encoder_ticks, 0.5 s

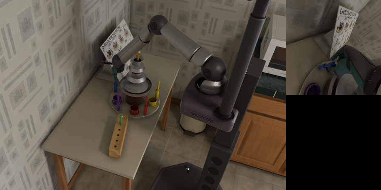R joints 14 76 15 70 92 -40 -59, 672 -147 148, 2 -2 -100, 50 -87 2, 13, tips 15 27 124, 15 67 126, 6 43 74, -10 41 66, -21 40 59. Torso joints 894. Base. Camera -116 1192 1398, 30 -68 -67, -89 -46 7
2212,2915,2214,2843,3098,1592,1378,13,15,27,124,15,67,126,6,43,74,-10,41,66,-21,40,59,894,0,0,2048

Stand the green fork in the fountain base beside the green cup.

2220,2821,2235,2923,3119,1570,1359,15,15,24,124,15,70,126,6,43,74,-10,41,66,-22,39,59,894,0,0,2048
